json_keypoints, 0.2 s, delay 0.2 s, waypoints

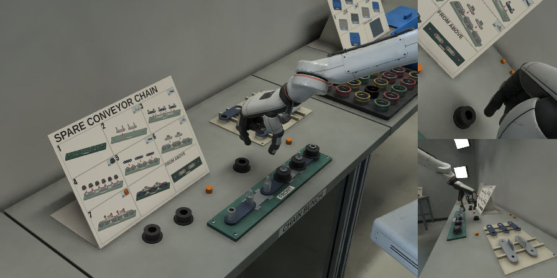R 472 369 104, 8 -16 -98, 91 42 1, 34, tips 22 28 176, 21 105 178, 9 61 105, -14 57 93, -31 56 84. Base. Camera -556 1233 968, 70 -47 -54, -54 -84 3
{"arm": {"points": [462.7, 387.7, 222.0, 447.5, 357.5, 103.7, 496.7, 380.1, 104.0], "thumb": [21.6, 27.8, 176.3], "index": [21.4, 105.0, 178.1], "middle": [8.9, 61.4, 105.1], "ring": [-14.4, 56.8, 93.3], "little": [-30.6, 55.7, 84.3]}, "base": [0.0, 0.0, 0.000]}

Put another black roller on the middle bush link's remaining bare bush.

{"arm": {"points": [508.2, 405.0, 185.8, 496.0, 374.1, 67.4, 542.3, 400.6, 67.8], "thumb": [21.7, 27.7, 176.3], "index": [21.2, 105.3, 177.4], "middle": [8.9, 61.5, 105.2], "ring": [-14.5, 56.9, 92.8], "little": [-30.3, 55.6, 84.3]}, "base": [0.0, -0.5, 0.000]}
